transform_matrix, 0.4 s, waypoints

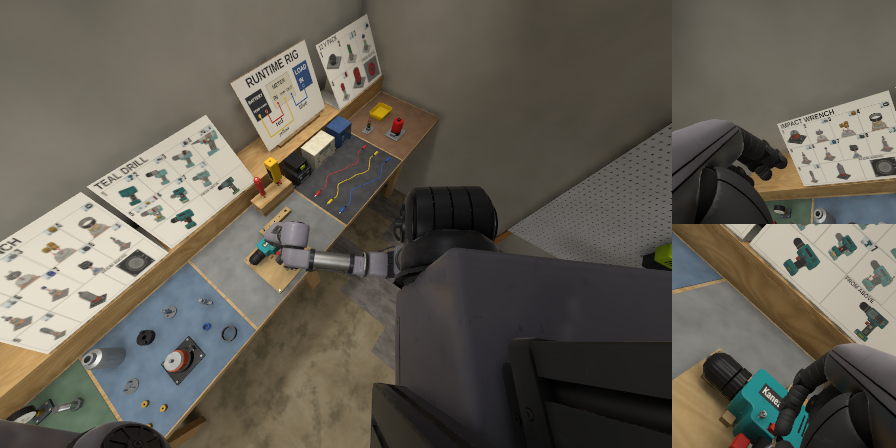R 415 -351 942, -1 -1 -100, 91 -41 0, 0, tips 15 36 108, 21 54 110, 5 45 65, -12 42 58, -27 39 52. L 621 -50 1498, 0 0 -100, -100 0 0, 96, tips 15 12 123, 26 -105 124, 5 -106 125, -16 -106 122, -40 -102 103. Base. Head -83 62. Camera 168 -63 1723, 6 -46 -89, -99 -12 0
right matrix: 0.409 0.912 -0.008 0.415 0.912 -0.409 -0.010 -0.351 -0.013 -0.003 -1.000 0.942; gripper: 0.000; thumb: 0.015 0.036 0.108; index: 0.021 0.054 0.110; middle: 0.005 0.045 0.065; ring: -0.012 0.042 0.058; little: -0.027 0.039 0.052
left matrix: 0.000 -1.000 -0.001 0.621 -1.000 0.000 0.000 -0.050 0.000 0.001 -1.000 1.498; gripper: 0.096; thumb: 0.015 0.012 0.123; index: 0.026 -0.105 0.124; middle: 0.005 -0.106 0.125; ring: -0.016 -0.106 0.122; little: -0.040 -0.102 0.103
base: 0.000 0.000 0.000
head: -1.449 1.088

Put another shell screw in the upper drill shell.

right matrix: 0.110 0.994 -0.008 0.389 0.994 -0.110 -0.005 -0.315 -0.006 -0.007 -1.000 0.931; thumb: 0.016 0.040 0.106; index: 0.021 0.049 0.107; ring: -0.011 0.041 0.058; little: -0.027 0.038 0.053
left matrix: 0.000 -1.000 0.000 0.621 -1.000 0.000 0.000 -0.050 0.000 0.000 -1.000 1.498
